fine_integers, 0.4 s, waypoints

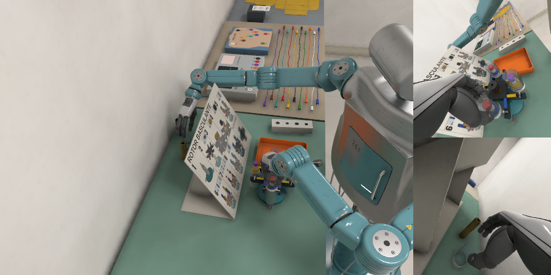R 600 -473 82, 22 22 -95, 69 65 31, 50, tips 15 14 124, 24 79 125, 6 79 125. L 425 -68 157, -1 -1 -100, -6 100 -1, 30, tips 16 -25 124, 24 -70 125, 6 -69 125. Base. Camera 816 563 1020, -20 -70 -68, -94 33 -6
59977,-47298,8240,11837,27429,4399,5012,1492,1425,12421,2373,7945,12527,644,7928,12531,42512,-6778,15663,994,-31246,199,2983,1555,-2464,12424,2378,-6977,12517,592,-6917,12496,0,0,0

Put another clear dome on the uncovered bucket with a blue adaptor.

60249,-47094,4436,11842,27437,4398,3577,1500,2214,12427,2372,7179,12530,641,7153,12529,42569,-6697,15372,998,-31322,248,3221,1547,-2358,12425,2392,-7084,12518,593,-7024,12497,-1,-10,2
